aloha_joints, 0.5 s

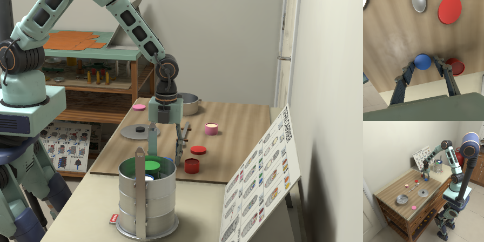R joints 25 38 23 110 -24 37 -77, 488 -48 883, -1 0 -100, 100 2 -1, 63. Torso joints 387. Base. Camera 748 -1457 1552, -14 92 -36, 99 16 2
[0.431, 0.665, 0.408, 1.923, -0.423, 0.647, -1.351, 0.46, 0.387, 0.000, 0.000, 0.000]

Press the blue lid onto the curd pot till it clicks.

[0.430, 0.665, 0.408, 1.923, -0.424, 0.645, -1.350, 0.29, 0.387, 0.000, 0.000, 0.000]
